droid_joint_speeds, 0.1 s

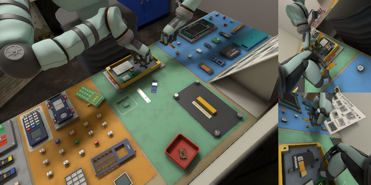R joints 68 35 -82 126 54 -94 105, 360 16 41, -1 -1 -100, 85 53 -1, 5, tips 14 27 91, 15 52 91, 6 37 58. L joints 70 75 -85 125 108 -40 -27, 355 155 59, 0 0 -100, 0 100 0, 1, tips 14 -27 91, 16 -45 92, 5 -36 58. Torso joints 240. Base. Camera 771 -242 500, -53 28 -80, 57 82 -9

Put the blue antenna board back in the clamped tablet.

[0.21, 0.26, 0.04, -0.61, 0.07, 1.26, -1.34, 0.82, 0.000, 0.000, 0.000, 0.000, 0.000, 0.000, -0.005, -0.004, 0.014, 0.00, 0.00, 0.00, 0.01, -0.02, 0.01, 0.01, 1.00, 0.000, 0.000, 0.000, 0.000, 0.000, 0.000, 0.000, 0.000, 0.000, 0.002, 0.000, 0.000, 0.00]
